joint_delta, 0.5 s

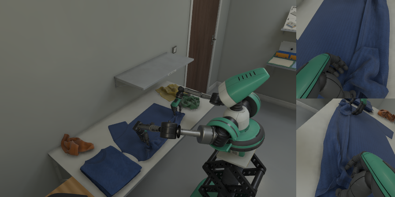R joints 68 25 -41 44 83 -91 -69, 591 -205 24, -21 -1 -98, 17 98 -4, 33, tips 15 13 124, 15 81 125, 6 43 73, -10 41 63, -22 40 58. L joints -67 139 42 68 148 -52 -42, 557 263 28, -38 0 -93, -65 71 27, 52, tips 15 -13 124, 21 -81 125, 4 -80 125, -12 -76 122, -27 -82 110. Torso joints 229. Base. Camera -223 1165 1170, 55 -65 -53, -77 -64 -2

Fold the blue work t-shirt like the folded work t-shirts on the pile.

R504498500488499499493499t500501500i500499500m500501501r500499503l500500501 L502514489489519501493498t500499500i500501500m500500500r500496499l500500500 B500500500
